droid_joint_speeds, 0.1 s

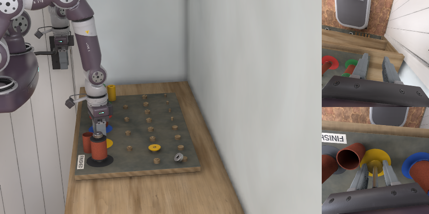R joints -14 25 48 99 -1 8 0, 354 -117 44, 0 0 -100, -26 97 0, 38. L joints 40 -2 35 135 -2 11 -38, 216 319 163, 0 1 -100, 0 100 1, 38. Torso joints 801. Base. Camera 428 -1650 798, 8 92 -39, 100 -10 -2

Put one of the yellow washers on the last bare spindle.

[0.07, 0.02, -0.02, -0.02, 0.55, 0.04, -0.61, 0.44, -0.55, 0.17, -0.06, -0.27, -0.01, 0.16, 0.56, 0.60, 0.000, 0.000, 0.000, 0.00]
